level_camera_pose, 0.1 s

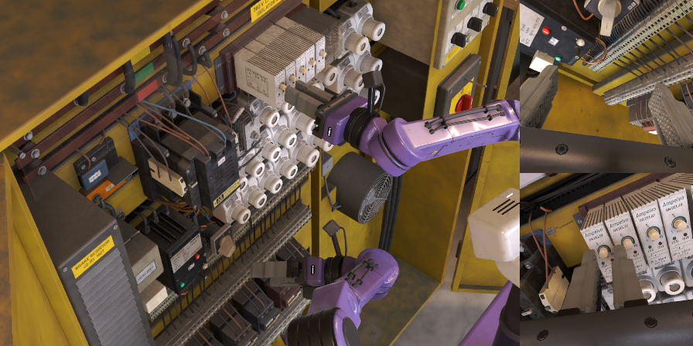R 13 925 1001, -75 0 66, 64 21 74, 17. L -55 1259 854, -95 26 20, 32 87 38, 94. Camera 2351, -4 75 66, 100 6 0
R503731500425500566564521574017 L486815463405526520532587538094

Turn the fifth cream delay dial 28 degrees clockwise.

R513731506425500566566502575017 L486815464
